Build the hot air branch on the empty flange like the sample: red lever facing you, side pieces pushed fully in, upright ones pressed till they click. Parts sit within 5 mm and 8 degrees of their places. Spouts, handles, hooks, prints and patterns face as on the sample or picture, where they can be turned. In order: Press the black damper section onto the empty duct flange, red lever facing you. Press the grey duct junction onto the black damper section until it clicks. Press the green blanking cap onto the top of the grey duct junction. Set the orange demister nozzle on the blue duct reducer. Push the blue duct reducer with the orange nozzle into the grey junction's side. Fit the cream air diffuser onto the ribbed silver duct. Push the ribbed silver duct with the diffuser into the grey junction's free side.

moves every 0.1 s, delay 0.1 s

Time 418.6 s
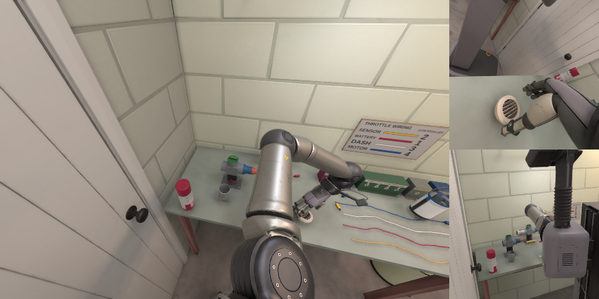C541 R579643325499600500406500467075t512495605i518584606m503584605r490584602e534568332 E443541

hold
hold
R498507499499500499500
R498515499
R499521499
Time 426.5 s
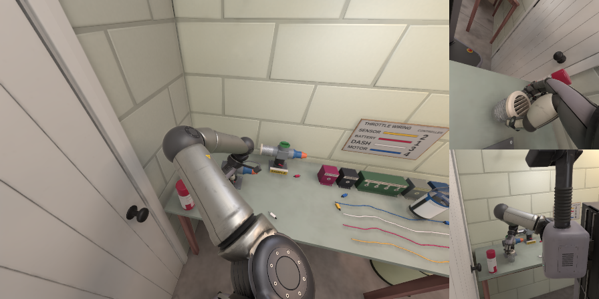C541 R500639349499600500417499444050t513507605i518570605m503570605r489564602e476556319 E443541

R500500499
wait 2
Rt500521497i499489499m500493499r501498500
R500499499t500501500i500500501m500499500r500499500
Rt500499500i500501500m500501500r500502500
R500498500t500498500i500502500m500503500r500503500
R500492500t500497500i500503500m500504500r500504500
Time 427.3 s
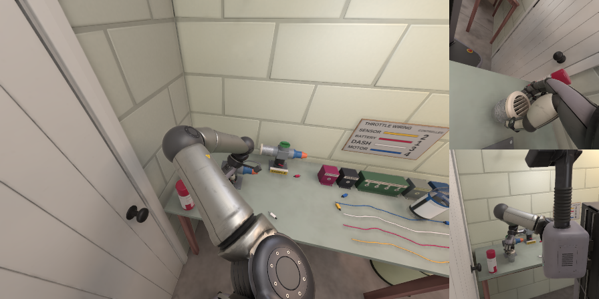C541 R500639349499600500417500444054t513505604i518572606m503571605r489564602e476556318 E443541

R500485499t500492499i500508500m500508500r500512500
R500481498502499501500t500488499i500513499m500512500r500517500
R502481497504497504500t500492500i500509500m500508500
R506484496508493510500i500503500
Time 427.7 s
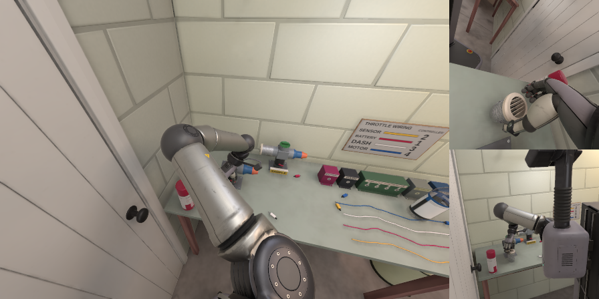C541 R500635348499600501418500443074t513495604i518583605m503582605r489579603e476553317 E443541

R510488494512489516500t499501501
R515492492516486521500
R518496490519485524500t500504500i500498500m501498500r500498500
R519501489521484526500t500509502i500497501
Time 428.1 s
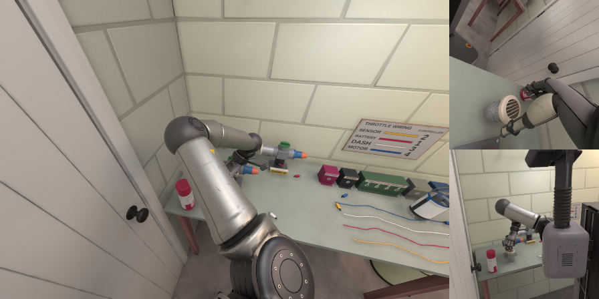C541 R503631347480597513426494433076t512494605i518583606m503583605r489583602e482548319 E443541

R519506490522484526500t500502500i500498500m500498500e547493520
R518513491523485526500t500509501i500496500m500497500e557496521
R517519492524486526500t501522500i499488501m500493500
R515523492523486525500t500501500i500501500m500498500
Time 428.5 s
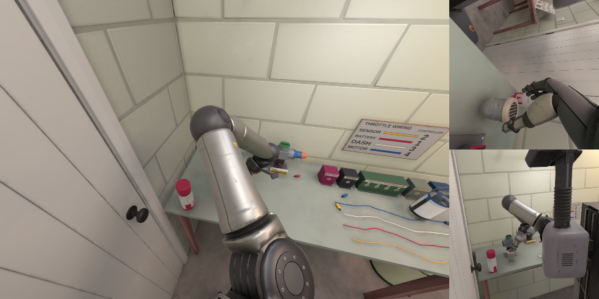C541 R508633345449581529441492420064t513503606i518578606m503580605r489582602e499547326 E443541

R513524493522487524500t500491498i500505499m500502500
R508520495518489519500
R505514497513492514500i500503499
R501507498508496508500
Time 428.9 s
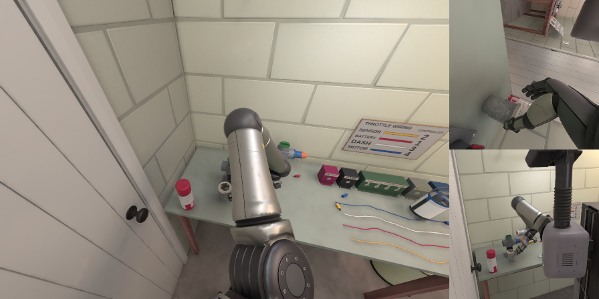C541 R511640343427557537454498411068t513500605i518581606m503580605r489582602e513554331 E443541

hold
hold
hold
hold
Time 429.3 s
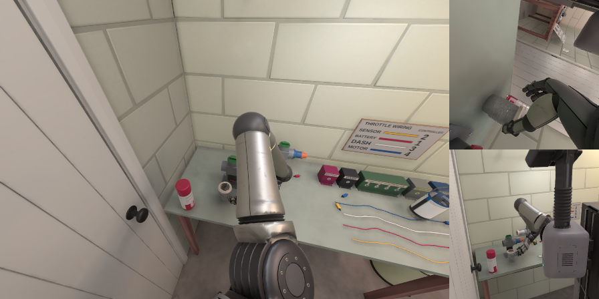C541 R511641343423551538456500410070t513498604i518581605m503581605r489582602e515555332 E443541

R494503503
R488507506
R481512510
R477515511
R477515511
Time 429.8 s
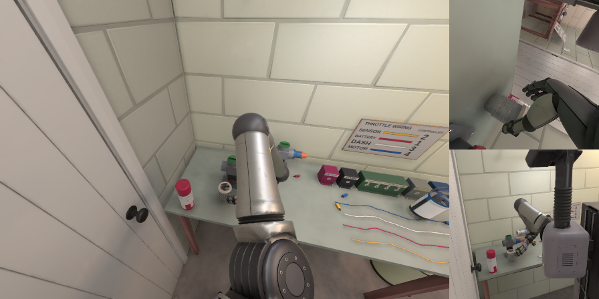C541 R508643345423551538456500410070t513498604i518581605m503581605r489582602e515556332 E443541

R480513509
R486508506
hold
hold
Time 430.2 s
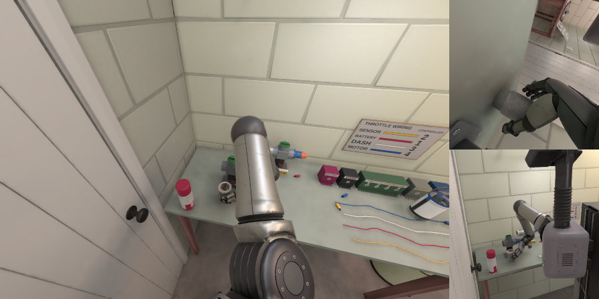C541 R501647348423551538456500410070t513498604i518581605m503581605r489582602e514558332 E443541

hold
hold
Rt500509500i500492500m500492500r500492500
Rt500513500i500489500m500488500r500488500
Rt500513500i500489500m500488500r500488500
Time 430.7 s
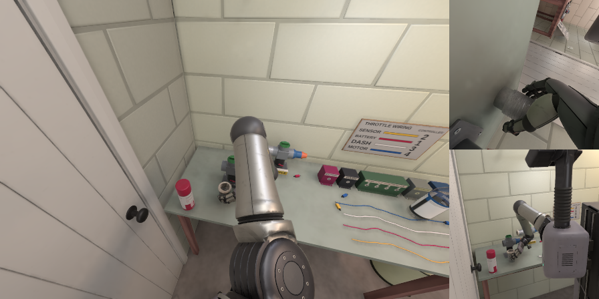C541 R501648348423551538456500410056t513505604i518574606m503574605r489575602e514558332 E443541

Rt500512500i500489500m500488500r500488500
Rt500511500i500489500m500488500r500488500
Rt500501500i500498500m500500499r500496500
Rt501516498i500496499m500499499
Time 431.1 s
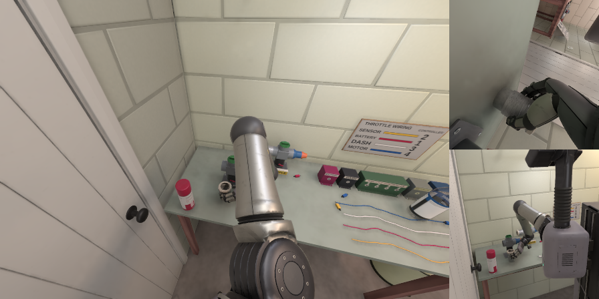C541 R501648348423551538456500410044t513509605i518566606m503565606r489564603e514558332 E443541

Rt502531493i500489498m500495498r500498499
Rt503539488i500482496m500490498r501495499
Rt503536488m500489497
Rt503537487i499478495m501486497
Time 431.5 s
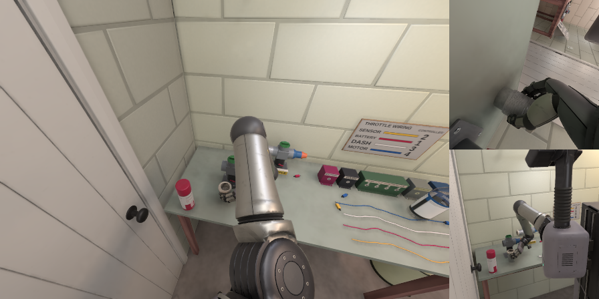C541 R501648348423551538456500410042t513513605i518567605m503567605r489566602e514558332 E443541

hold
hold
Rt502537487
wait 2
R500491499
R499483499500500499500
R495477500500503494500
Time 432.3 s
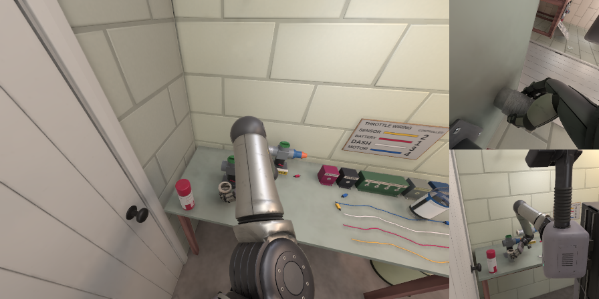C541 R501646348423552538456500410041t514513605i517567605m504567606r490566602e513557332 E443541

R490475500499507487500
R478472504499512478500
R467468510498516471500
R459468519498518466500
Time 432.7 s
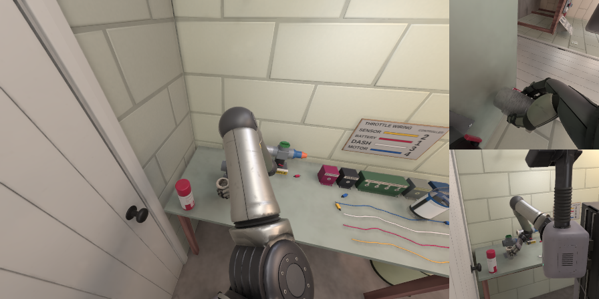C541 R497639349436563543449507414041t514513605i517567605m504567606r490566602e498544325 E443541

R456471527498517463500
R458477534499514461500
R462484537500510460500
R468491538502508460500
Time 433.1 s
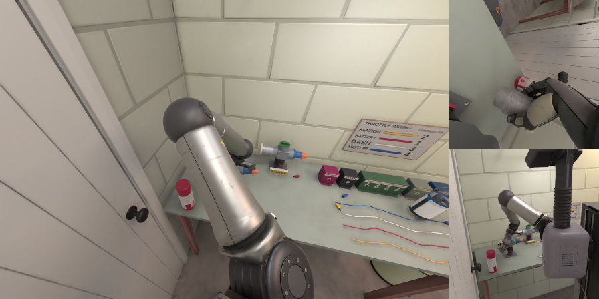C541 R487631357470582549442525423041t514513605i517567605m504567606r490566602e480538311 E443541

R474496536504507460500
R480501532506506460500
R486504527507506459500
R492507521507507460500
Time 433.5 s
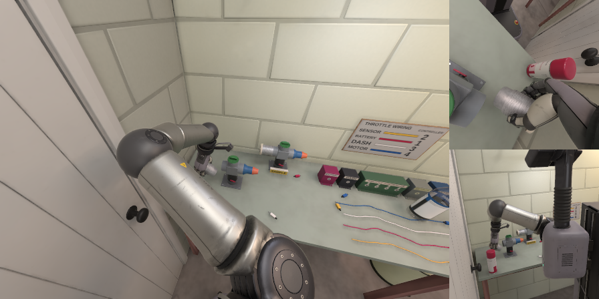C541 R479630370514584552454552428041t514513605i517567605m504567606r490566602e463549301 E443541

R498508516508508461500
R503507510507508465500
R507506505506508471500
R511503500504506481500
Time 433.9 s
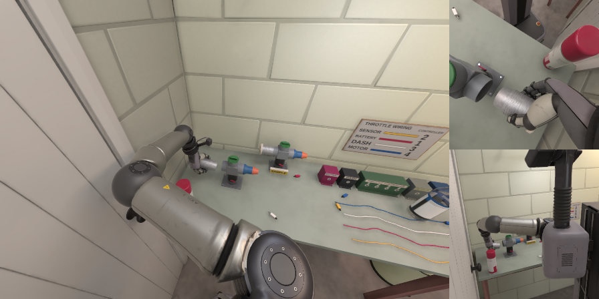C541 R480632377555562555480574436041t514513605i517567605m504567606r490566602e455570298 E443541

R513501497503503490500
hold
R506498497t501537487
hold
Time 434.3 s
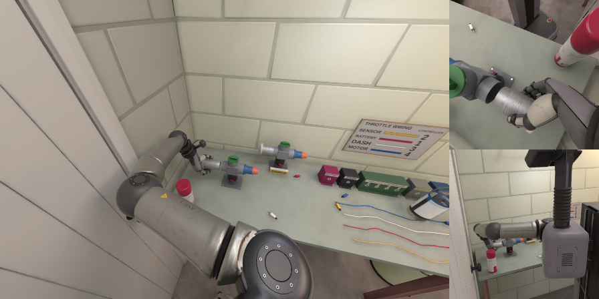C541 R483632376565553555487579440041t514513605i517567605m504567606r490566602e455573297 E443541

hold
hold
R501499498500501499500t502542483i500475494m500485496r500493499
R502498498499502497500t502543482i500474493m500484495
R504498498499502496500
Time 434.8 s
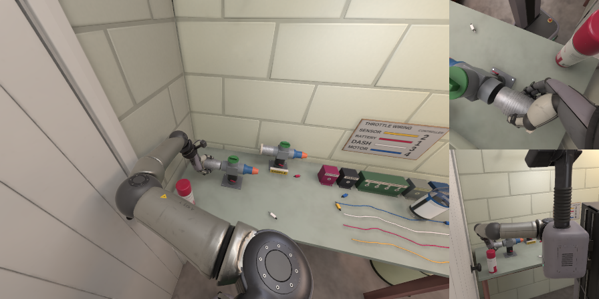C541 R484632376565553555487579440041t513513605i518567605m503567606r489566602e455573297 E443541

R506498498
R507499498t503544481
R507499497
R507499497500500500500
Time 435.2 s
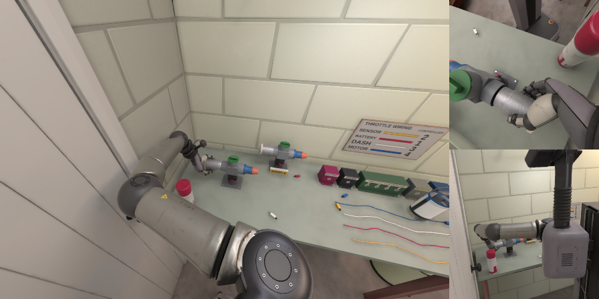C541 R486632376568551553489578439041t513513605i519567605m503567605r489566602e455574297 E443541

R507498497498500500500
R508498497497500500500
R508498498495500501500
R509498498494500501500
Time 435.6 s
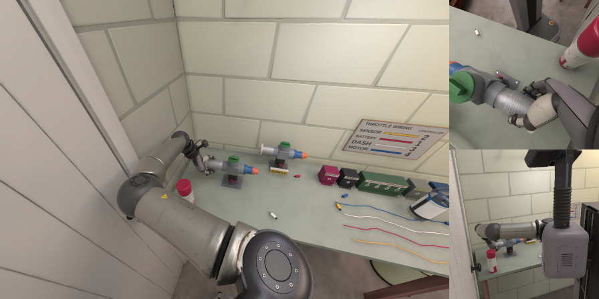C541 R487632375567552552489577437041t511513605i518566605m503567605r489566602e456573298 E443541

R509499498493500501500
R511499498492501501500
R512499498492501501500
R513499498491501502500
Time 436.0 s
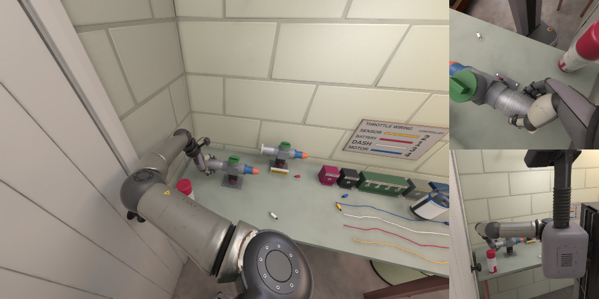C541 R488632375566557549487572432041t510513604i518566605m502567605r489566602e458572301 E443541

R514499498490501502500
R516499498489501502500t508544481i499475493
R517499499489501501500
R518499498488501501500
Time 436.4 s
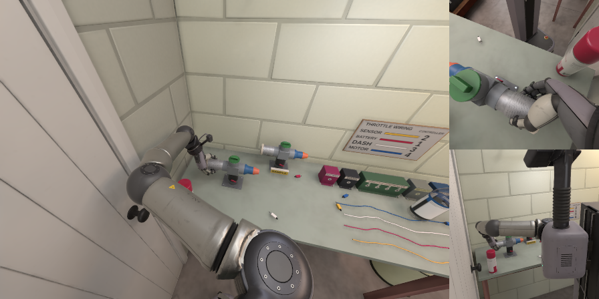C541 R489631375564564543486565425041t509513604i518566605m502567605r488567603e461571304 E443541

R519499498488501501500
R519500498488501502500
R519500498488501501500
R518500497490501501500
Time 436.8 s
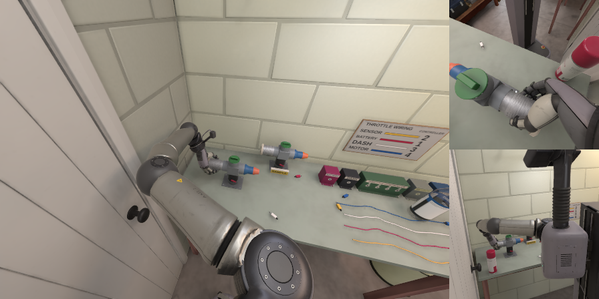C541 R491631374562570535484555418041t507512604i517565605m502566605r488566602e464570309 E443541

R519500497491500500500
R500499499503500500500
hold
hold
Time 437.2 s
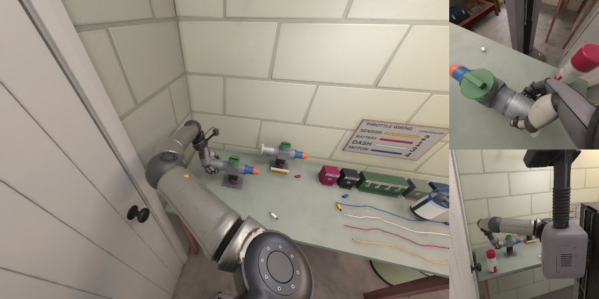C541 R492631374562572531483551416041t508512604i518565605m502566605r489565602e465570310 E443541

R500499499t508545482
hold
hold
hold
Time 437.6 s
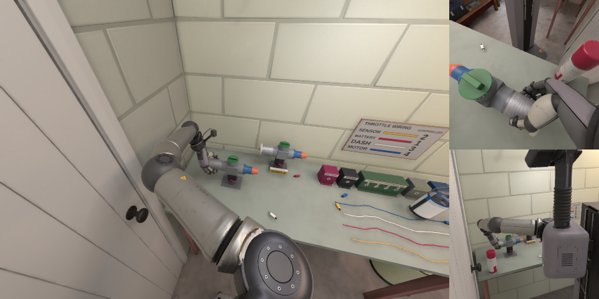C541 R490631375562571533483553417041t508512604i519565605m503566605r489565602e463571310 E443541

R501498498
hold
hold
R502498498499500500500
